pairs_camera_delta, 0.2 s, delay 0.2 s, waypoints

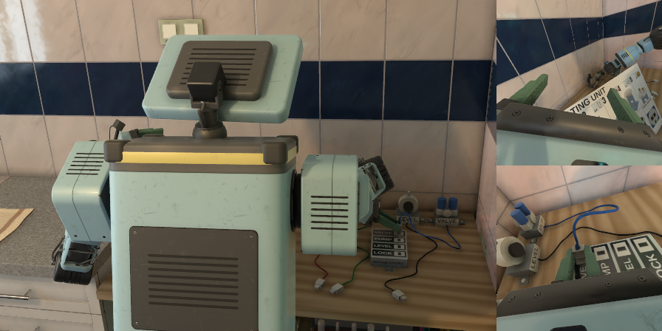R 446 181 1801, 87 49 2, -21 40 -89, 19. L -242 -59 1729, 91 -14 39, 37 68 -63, 110. Base. Camera 956, -6 -92 -39

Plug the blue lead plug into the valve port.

R: position x=+1 y=+10 z=+3 rotation rx=+0.1 ry=-0.6 rz=+0.6 grip=-19 | L: position x=+1 y=+0 z=+0 | base forward=+0 left=+1 turn_left=+0.0
